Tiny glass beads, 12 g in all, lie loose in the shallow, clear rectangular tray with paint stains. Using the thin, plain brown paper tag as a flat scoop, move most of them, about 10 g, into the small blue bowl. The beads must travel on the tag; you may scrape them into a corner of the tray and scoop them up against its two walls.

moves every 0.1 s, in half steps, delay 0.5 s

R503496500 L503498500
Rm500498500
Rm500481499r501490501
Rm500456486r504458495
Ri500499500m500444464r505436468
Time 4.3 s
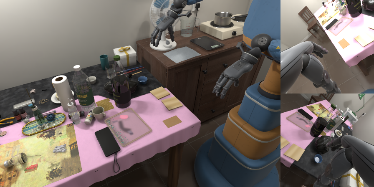C538 R527611506500600500411500455096t517487622i529606624m506607625r482607621e612552559 L589630416500600500590500545096t517513622i529394623m506393625r482393621e673590378

Rm500456457r504446448
Rm500479467r501474452
hold
Rm500498493r500500492
R503498497i500499501m500500495r500500497
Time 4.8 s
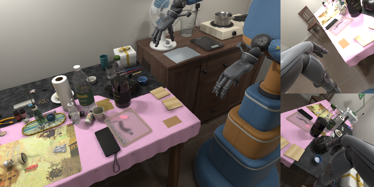C538 R527611506500600500411500455081t517487622i529606624m506565612r486566616e612552559 L589630416500600500589500545096t517513622i529394624m506393625r482393621e673590378

R500490472500490500500t500506502i499489502 L500490487500510500500
R496478431500472500500t500511502i498483500 L497476469500524500500
R489468404499462502500t500512502i499486499 L495466456502532501500
R489468399499460502500t500511500i499490493 L493466452500536500500
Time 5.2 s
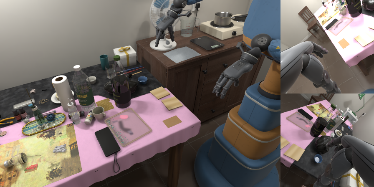C538 R527611506500600500411500455070t517487622i529605624m506544578r487540568e612552559 L589630416500600500589500545096t517513622i529394623m506393625r482393621e673590378

R492470401500460500500t500510495i499490487 L495466454500536500500
R492470404500460500500t500509491i499489486 L496464455500534500500
R494468405497460500500t500511485i499490490 L496464458500536500500
R494470405497460500500t500511487i499490496 L495466456500536500500
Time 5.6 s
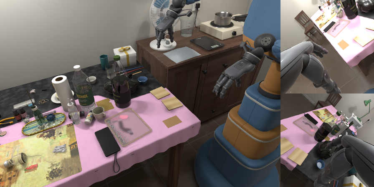C538 R526608494500600500420500441053t517497624i527589624m506544575r487540567e604551558 L588626411500600500595500531096t517513622i529394623m506393625r482393621e673589369

R494470405499462502500t500511492i499493499 L496466455500534500500e485466425
R492470407499464502500t500511497i499495500 L495466454502534501500
R494472408498464499500t500505500 L495466454503536500500
R494472411498464499500t500503499i499493498m500500499r500500499 L496466455501536498500
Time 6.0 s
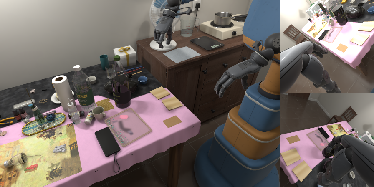C538 R524603476500600500438500422036t517508618i527577611m506544575r487540567e592552552 L587620402500600500600500508096t517513622i529394623m506393625r482393621e672587358

R494472414499464502500t500498500i500498500m500500501r500500501 L496466458500534500500
R494472417499466502500t500502499m500500501r500500501 L495466456500534500500
R496474418499468502500t500501499i500500501m500500501r500500501 L495464456500536500500
R495474420499468502500t501509498i500493497m500500497r500500498 L495464456500536500500
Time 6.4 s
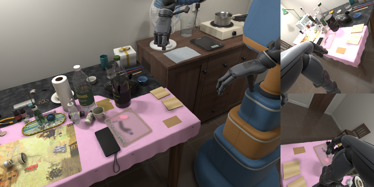C538 R522597455500600499463499407019t517521608i526569609m506544575r487540567e580557538 L585613392500600500598500480096t517513622i529394623m506393625r482393621e670579342

R495476422500468500500t500502500i500501500m500500499r500500499 L496466455501534498500
R495476425500470500500 L496466455501534498500
R496476431497472500500r500500501 L496466458500534500500
R496478434499474502500m500500501 L495466459500536500500
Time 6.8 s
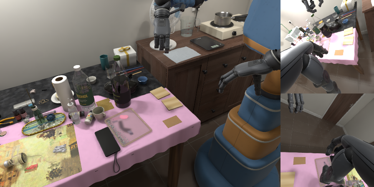C538 R520591434500600499492499400015t517523607i526566609m506544575r487540567e567558516 L583605381500600499588500452096t517513622i529394623m506393625r482393621e667567326

R498480441500476500500 L495466459500536500500
R499482449500478500500 L495464456500534500500
R500486466499484502500 L497474469500526500500
R502492486 L499486489
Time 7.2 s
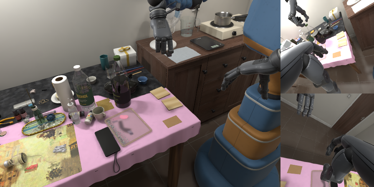C538 R519587419501600499513499401012t517526607i526566609m506544574r487540566e561555502 L582599373500600500574500433096t517513622i529394623m506393625r482393621e666560319

hold
L502498504500500500500
L503498503
hold
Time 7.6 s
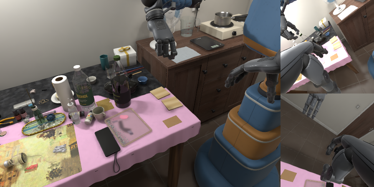C538 R518584406501600499531498405014t517525607i526567609m506544575r487540567e556548484 L581591362500600500553500415096t517513622i529394623m506393625r482393621e662552315

hold
hold
R503496505 L503496503
hold
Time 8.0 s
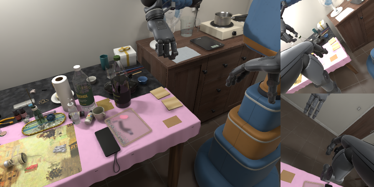C538 R518583406501600498532498405014t517525607i526567609m506544575r487540567e556548484 L581591362500600500552500415096t517513622i529394623m506393625r482393621e662552315

hold
hold
L504498501
R503502500 L503502503
R502508501e501512490 L502510501e496514502
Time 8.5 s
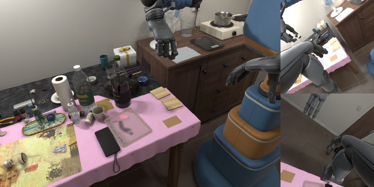C538 R518583406501600498531498405014t517525607i526567609m506544575r487540567e556548484 L581591362500600500552500415096t517513622i529394623m506393625r482393621e662552314

R503516503e501524490 L502516501e495524503
R503524503e501530493 L502524501e495532503
R502528501e499532492 L502528501e496536502
R502536501e499540492 L503536503e496542502
R503542500e500544494 L503542503e496546502
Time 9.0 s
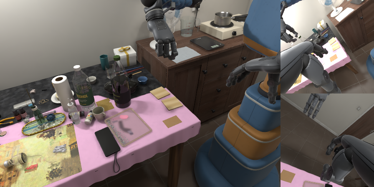C538 R518584406501600498531498405014t517525607i526567609m506544575r487540567e557549484 L581591363500600500552500415096t517513622i529394623m506393625r482393621e662552314

R504546501e500546494 L502548501e496550505
R503546503e500546494 L502548501e496548505
R502542501e500542494 L502540501e496544502
R502538501e497540495 L502536501500500500500e494542500
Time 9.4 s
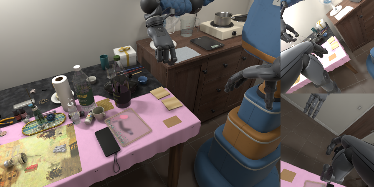C538 R517590406501600498531498405014t517525607i526567609m506544575r487540567e557555483 L581598362500600500552500415096t517513622i529394623m506393625r482393621e662558315

R502536501e498540496 L502536501e496542499
R503536503e498542496 L503538503e496542499
R503536503e497540497 L503536503e496542499
R502538501e495540496 L502538501e496542499
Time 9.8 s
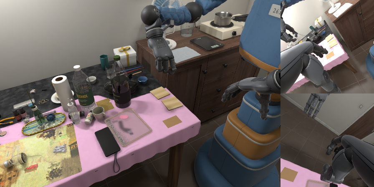C538 R518601406501600498531498405014t517525607i526567609m506544575r487540567e557566483 L581609363500600500552500415096t517513622i529394623m506393625r482393621e662569315

R502536501e495542496 L503536500e496542499
R503538500e497544495 L503538500e496544499
R503538503e495544496 L502538501e494544500
R503536503e495542496 L502538501e493544499
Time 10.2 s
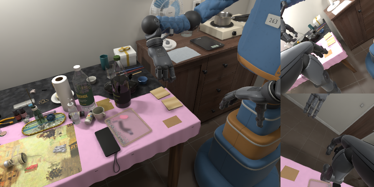C538 R518611406501600498531498405014t517525607i526567609m506544575r487540567e557578483 L581618363500600500552500415096t517513622i529394623m506393625r482393621e662580315

R502540501e495542496 L502540501e496544499
R502540501e495542496 L502540501e496542499
R502538501501500498500e495542496 L502536501e494542498
R502536501e494542498 L502534501e494542498
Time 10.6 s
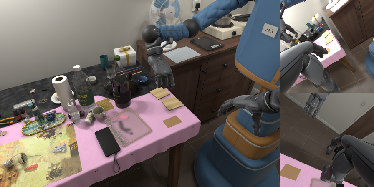C538 R518619406501600498531498405014t517525607i526567609m506544575r487540567e556585483 L581626362500600500552500415096t517513622i529394623m506393625r482393621e662587315

R502536501e494544498 L502536501e494544498
R502538501e494546500 L502540501e494544498
R503542503e494548500 L502542501e494546498
R503540503e494548500 L502540501e494546498
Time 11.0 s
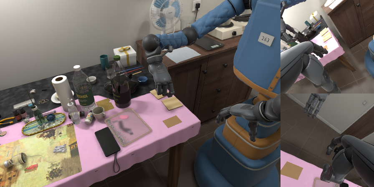C538 R518629406501600499531498405014t517525607i526567609m506544575r487540567e556598483 L581636363500600500552500415096t517513622i529394623m506393625r482393621e661599314

R502538501e496548499 L503540500e494544498
R502540501e494546498 L503540500e494544498
R502538501e493546499 L502538501e493544496
R502540501e493548499 L503540503e493546496
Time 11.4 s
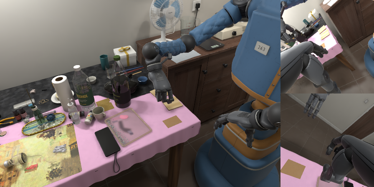C538 R518637406501600499531499405014t517525607i526567609m506544575r487540567e555605484 L581644363500600500552500415096t517513622i529394623m506393625r482393621e661606313

R502538501e493548499 L502540501e493546496
R502540501e494548500 L502540501e493546496
R502540501e493548499 L502538501e493544496
R502538501e493548499 L502538501e493544496
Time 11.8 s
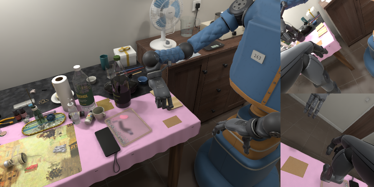C538 R518648406501600499531499405014t517525607i526567609m506544575r487540567e553619484 L581655362500600500552500415096t517513622i529394623m506393625r482393621e661619312

R502538501e492546501 L502538501e493544496
R502538501e493546502 L502540501e493544496
R502536501e492546501 L502538501e494542495
R502534501e492546501 L502534501e492542494
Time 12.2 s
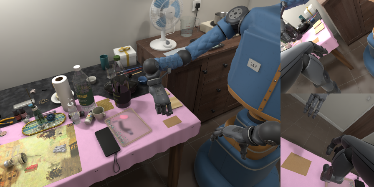C538 R518656406501600499531498405014t517525607i526567609m506544575r487540567e552627485 L581663363500600500552500415096t517513622i529394623m506393625r482393621e660626311

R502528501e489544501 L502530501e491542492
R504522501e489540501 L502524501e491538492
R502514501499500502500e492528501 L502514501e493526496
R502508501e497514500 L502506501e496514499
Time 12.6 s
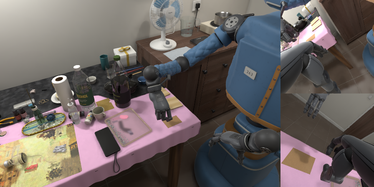C538 R518665406501600499531498405014t517525607i526567609m506544575r487540567e551637486 L581672363500600500552500415096t517513622i529394623m506393625r482393621e659636310

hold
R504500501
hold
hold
